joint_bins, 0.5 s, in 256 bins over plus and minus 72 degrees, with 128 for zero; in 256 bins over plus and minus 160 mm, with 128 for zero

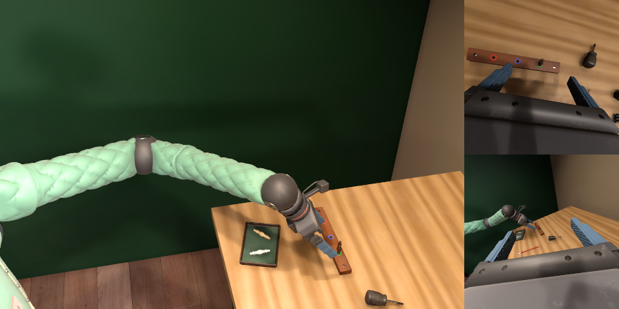R joints 35 43 5 100 -71 71 -36, 802 -426 1107, 47 88 -7, 88 -47 -4, 110. L joints 69 30 -65 101 -134 80 50, 899 27 890, 58 -17 -80, -23 -97 3, 110. Torso joints 543. Camera 322 -839 1981, 27 73 -63, 93 -36 -1

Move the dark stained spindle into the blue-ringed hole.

128 128 128 128 128 128 128 255 130 128 124 127 126 128 130 255 127
